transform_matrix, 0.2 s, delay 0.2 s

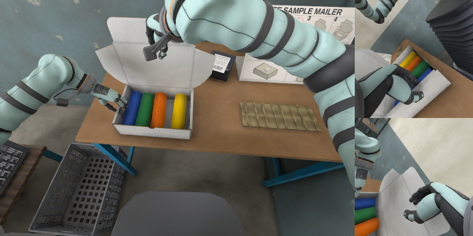R 493 64 1099, 25 12 -96, 81 51 28, 22, tips 13 23 104, 17 56 105, 3 59 105. L 456 233 880, 0 -7 -100, 1 100 -7, 18, tips 13 -24 104, 18 -55 105, 3 -56 105. Base. Head 2 50. Camera 144 3 1335, 52 2 -85, 3 -100 0
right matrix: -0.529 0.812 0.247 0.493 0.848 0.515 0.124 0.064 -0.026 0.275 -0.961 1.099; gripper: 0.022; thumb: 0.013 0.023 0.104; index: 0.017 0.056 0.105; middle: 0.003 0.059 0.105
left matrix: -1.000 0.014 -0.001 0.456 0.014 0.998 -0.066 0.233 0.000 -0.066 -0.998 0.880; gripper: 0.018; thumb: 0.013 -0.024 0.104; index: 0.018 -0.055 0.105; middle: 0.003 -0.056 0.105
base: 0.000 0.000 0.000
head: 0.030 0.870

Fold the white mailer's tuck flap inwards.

right matrix: -0.146 0.915 0.375 0.536 0.989 0.138 0.050 0.090 -0.006 0.378 -0.926 1.150; gripper: 0.026; thumb: 0.013 0.021 0.104; index: 0.017 0.059 0.106
left matrix: -1.000 0.016 -0.002 0.456 0.016 0.998 -0.067 0.234 0.001 -0.067 -0.998 0.869; gripper: 0.022; thumb: 0.012 -0.021 0.105; index: 0.018 -0.056 0.106; middle: 0.003 -0.056 0.106
